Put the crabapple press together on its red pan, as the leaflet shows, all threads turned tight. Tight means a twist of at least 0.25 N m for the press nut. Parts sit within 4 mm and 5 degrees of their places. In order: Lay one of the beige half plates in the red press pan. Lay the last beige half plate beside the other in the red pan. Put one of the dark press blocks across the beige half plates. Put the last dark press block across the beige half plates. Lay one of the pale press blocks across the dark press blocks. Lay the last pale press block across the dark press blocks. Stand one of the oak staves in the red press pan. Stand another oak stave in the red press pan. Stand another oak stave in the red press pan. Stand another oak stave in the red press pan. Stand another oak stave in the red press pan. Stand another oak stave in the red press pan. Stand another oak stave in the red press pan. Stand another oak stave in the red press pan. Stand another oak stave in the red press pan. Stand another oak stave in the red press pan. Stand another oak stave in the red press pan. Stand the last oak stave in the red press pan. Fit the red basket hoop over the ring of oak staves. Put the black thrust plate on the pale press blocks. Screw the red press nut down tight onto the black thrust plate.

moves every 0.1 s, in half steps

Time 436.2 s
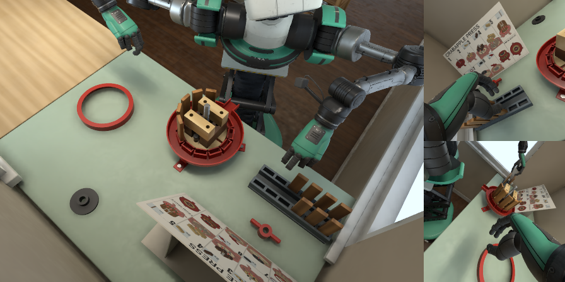C560 R445676436501600499576499435021t515528624i523564625m506565626r490540566l478539560e442679511 L569679335498600502561499580025t515473625i523433625m506433626r490460566l478461560e654647398

L550518449e510516501
L524522475499502498500
L508514490
L502508496
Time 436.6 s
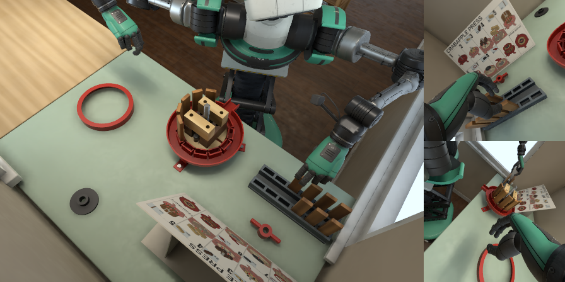C560 R445676436500600499576499435021t515528624i523564625m506565626r490540566l478539560e442679511 L577683327499600501563500577025t515473625i523433625m506433626r490460566l478461560e656650398

hold
hold
hold
hold
hold
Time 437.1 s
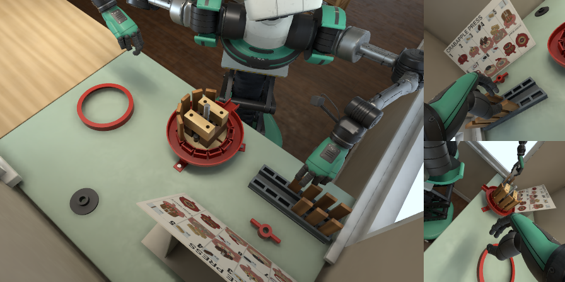C560 R445676436500600499576499435021t515528624i523564625m506565626r490540566l478539560e442679511 L577683327499600501563500578025t515473625i523433625m506433626r490460566l478461560e656650398

L499498503
hold
hold
hold
L507522503500502500500
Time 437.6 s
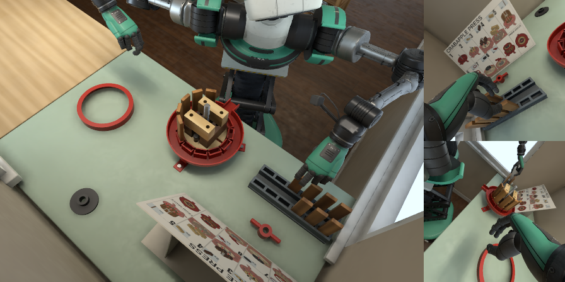C560 R445676436500600499576499435021t515528624i523564625m506565626r490540566l478539560e442679511 L576683327499600501563500578025t515473625i523433625m506433626r490460566l478461560e656650398

L512542507499504498500
L510544505
L503532501t500496499i500502500m500504499
L500518500t500494499i500504500m500506499
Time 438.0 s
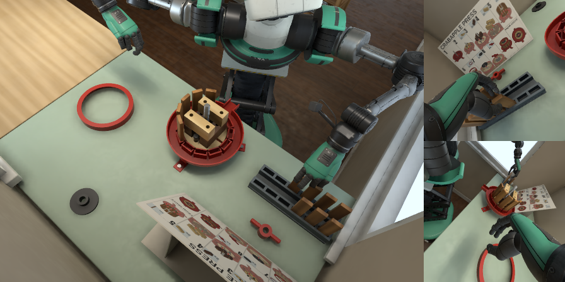C560 R445676436500600499576499435021t515528624i523564625m506565626r490540566l478539560e442679511 L578691328500600501565499576024t515472625i523434625m506434625r490460566l478461560e659653399

Lt500494500m500505500
Li500504500m500504500
Lt500497500i500504500m500504500
Lt500495500i500504500m500505500
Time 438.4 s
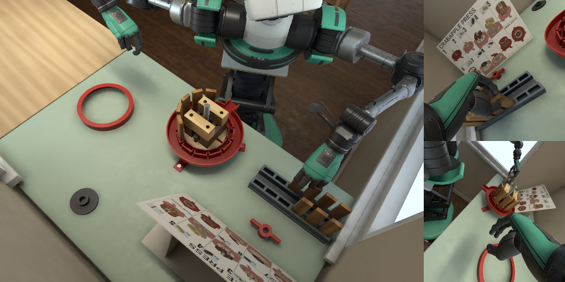C560 R445676436500600499576499435021t515528624i523564625m506565626r490540566l478539560e442679511 L578692328500600500565499576013t515466625i524438625m506439625r490460566l478461560e659654399

Li500504500m500505500
Lt500500499m500499500
Lt501494497m500503498r500500499l501500499
Lt501487495i499504498m499505497r500500497l501500497
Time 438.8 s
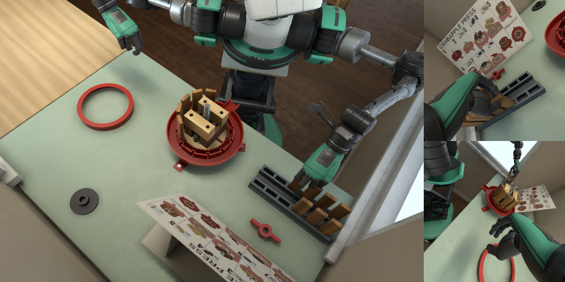C560 R445676436500600499576499435021t515528624i523564625m506565626r490540566l478539560e442679511 L578692328500600500564499576010t515466624i524441626m507441625r490460566l479461560e659654399

L500496500t502483494i499506497m499508496
L500478500t502484495r500500497l501500497
L497456502r500500497l501500497
L474432504e475470490
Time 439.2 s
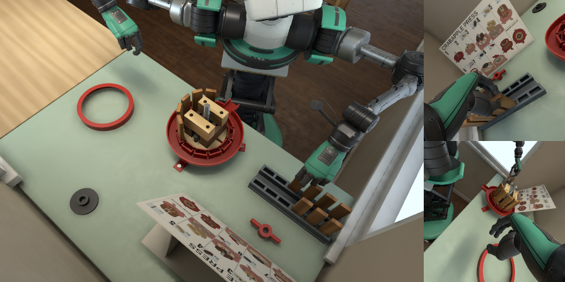C560 R445676436500600499576499435021t515528624i523564625m506565626r490540566l478539560e442679511 L578689328500600500564500576007t515464624i524441625m506442625r491460562l479461556e658652399

L445416507r500500497l500500498e452454481
L416416506e433452474
L399428510t501486495r499500497l500499498e420456471
L388438514e410456474
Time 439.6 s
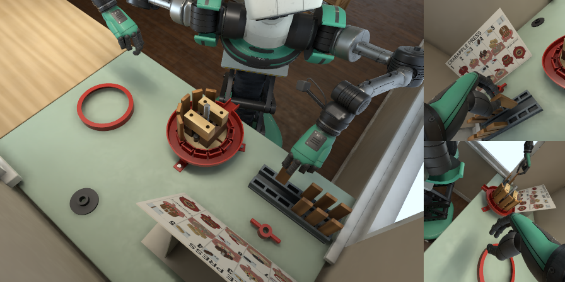C560 R445676436500600499576499435021t515528624i523564625m506565626r490540566l478539560e442679511 L562670329500600501565499576007t515464624i524441625m506442625r490460559l479461553e645643394

L385446521e408458483
L383464532498498501500r500499499l500499499e411466488
L381480540e415474493
L382496549e417480496
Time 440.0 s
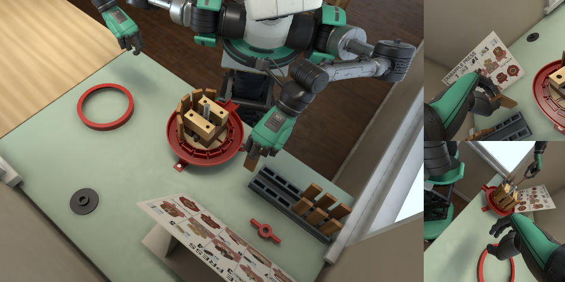C560 R445676436500600499576499435021t515528624i523564625m506565626r490540566l478539560e442679511 L536662335500600500564500577007t515464624i524441625m506442625r490459557l479459552e625635391

L386512556r500499499l500499499e419486499
L389522561e422488505
L392528562e422492507
L398528560i498507498r500498499e421496510
